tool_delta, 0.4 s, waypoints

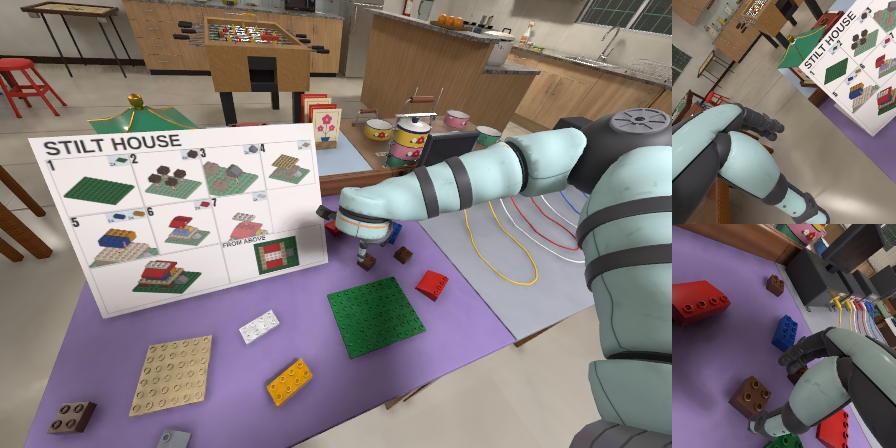R 119 408 353, 0 100 0, 66 0 75, 57, tips 13 4 104, 18 74 106, 3 75 106. L -406 89 34, 0 100 0, 34 0 -94, 81, tips 13 10 103, 18 -89 104, 3 -90 105. Base. Head -21 29. Camera 1243, 7 69 72, 99 -10 0

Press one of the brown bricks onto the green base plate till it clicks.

R500500504500500500501t500500500i500500500m500500500 L500500500 B500500500 E501500
